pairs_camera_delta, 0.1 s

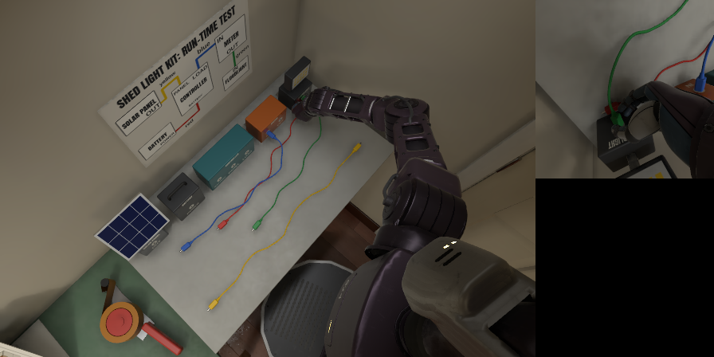R 126 -246 1176, 4 -64 76, -40 69 61, 23, tips 13 21 104, 20 57 105, 6 57 105, -8 34 55, -18 33 49. Base. Camera 1075, 0 -33 -94

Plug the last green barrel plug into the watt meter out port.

position x=+0 y=+14 z=-20 rotation rx=-1.1 ry=-3.3 rz=+5.4 grip=+1 thumb thumb_x=-1 thumb_y=-1 thumb_z=+0 index index_x=+0 index_y=+1 index_z=+0 middle middle_x=+0 middle_y=+1 middle_z=+0 ring ring_x=+0 ring_y=+0 ring_z=+0 little little_x=+0 little_y=+0 little_z=+0 | base forward=+0 left=+0 turn_left=+0.0
